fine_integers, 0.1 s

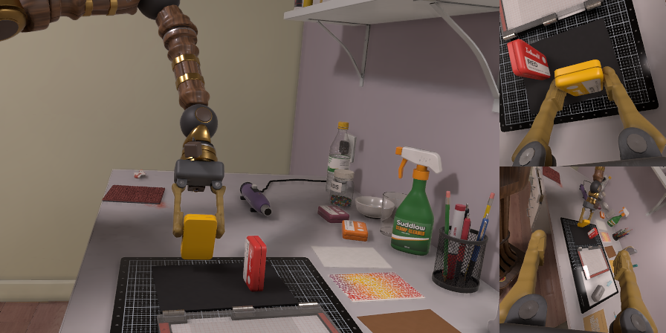R 377 -102 388, -9 91 -40, 89 26 38, 100. L 415 379 89, 40 -46 -80, -73 -69 3, 55. Camera 918 -314 392, -50 84 -21, 85 52 8
37673,-10164,38769,-10989,-19124,-11713,10000,41474,37878,8903,25206,-10731,8306,5506

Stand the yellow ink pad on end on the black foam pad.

37679,-10162,38756,-11006,-19133,-11716,10000,42297,35017,8565,23842,-10535,10405,4544
